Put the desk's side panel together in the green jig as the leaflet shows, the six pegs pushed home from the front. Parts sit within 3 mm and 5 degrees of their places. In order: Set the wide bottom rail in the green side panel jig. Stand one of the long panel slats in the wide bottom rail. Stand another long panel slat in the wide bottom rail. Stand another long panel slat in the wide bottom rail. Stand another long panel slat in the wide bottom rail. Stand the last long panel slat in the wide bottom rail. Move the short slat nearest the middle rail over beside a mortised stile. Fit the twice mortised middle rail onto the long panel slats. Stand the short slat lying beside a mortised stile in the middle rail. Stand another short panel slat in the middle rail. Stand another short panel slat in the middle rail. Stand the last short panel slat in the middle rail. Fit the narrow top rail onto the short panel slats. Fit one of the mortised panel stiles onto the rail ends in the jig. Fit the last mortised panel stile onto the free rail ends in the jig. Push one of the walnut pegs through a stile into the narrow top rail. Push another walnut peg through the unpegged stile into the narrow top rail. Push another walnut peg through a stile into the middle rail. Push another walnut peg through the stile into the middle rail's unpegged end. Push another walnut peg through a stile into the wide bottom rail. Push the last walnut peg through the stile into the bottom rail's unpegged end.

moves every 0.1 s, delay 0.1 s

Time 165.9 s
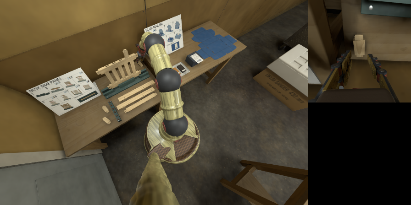C567 R458722474474591531423500436043e500595372

R501521497
R500512497
R500504498
R500500498
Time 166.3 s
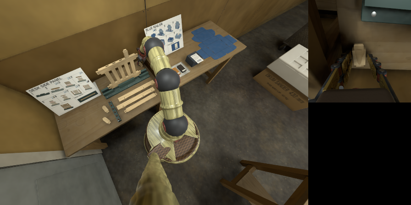C567 R458731473474591531423500436043e500601373

hold
R500499498500500500481
hold
hold
hold
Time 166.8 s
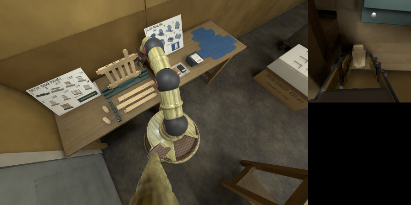C567 R458732473474591532423500436043e500601374

hold
R500499499
hold
hold
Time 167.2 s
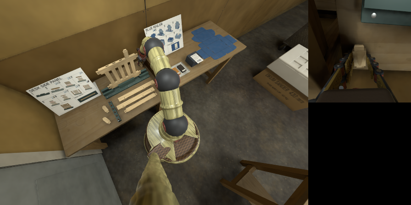C567 R458732473474591532423500436033e500601374

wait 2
R500488499
R500474498501499499500
R499454498503496498500
R498442495504493496500
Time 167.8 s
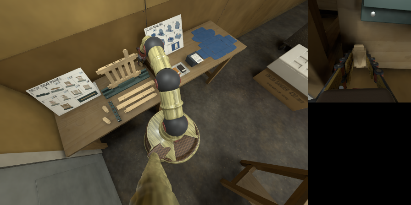C567 R458728473474591532423501436033e500598372

R497433495506490493500
R497430494507487491500
R496428494508486489500
R496428493508486489500
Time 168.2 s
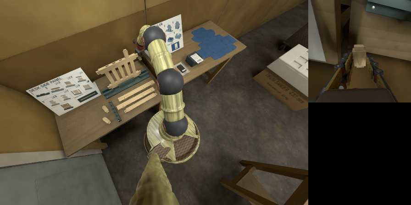C567 R457703471477590537433513427033e500580364

R496427493508486489500
R497428493508485490500
R496428493508484491500
R496428493508484491500
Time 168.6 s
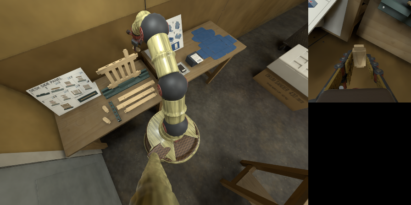C567 R456674469482588543452531418033e501563352

R496427493508484492500
R496428493508484493500
R496428494508483493500
R496428493508483492500
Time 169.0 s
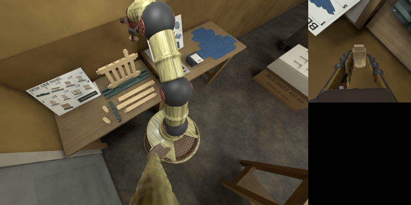C567 R454646467481585550476545414033e504550340

R495429492508483492500
R494429489510483491500
R492435483512479489500
R489443475515474486500
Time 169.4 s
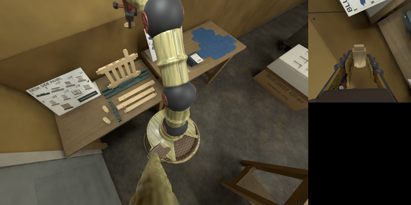C567 R453620464478581554499555417033e507541330

R487464466516472484500
R484485460517471484500
R481509455518471483500
R480523452518471483500
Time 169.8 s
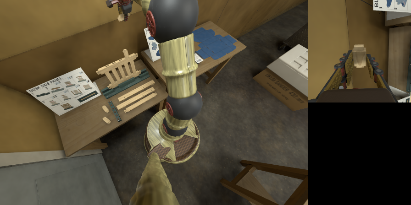C567 R447601452471572563544568442033e511533314

R480533449519471483500
R482535451518473484500
R487528462514480487500
R491519475510486491500
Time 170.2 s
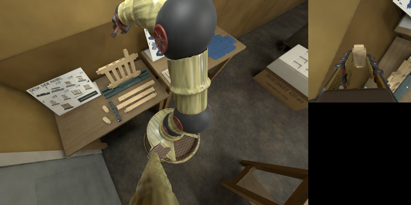C567 R439614432461562568576564486033e515531301

R492513482508489493500
R494513483507491494500
R494512481507491494500
R493514477511488491500
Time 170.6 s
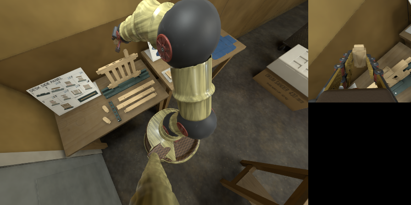C567 R435621423456557569583555507033e515532297

R492519470518483486500
R494520470522481482500
R499514478524484480500
R502510487522487482500
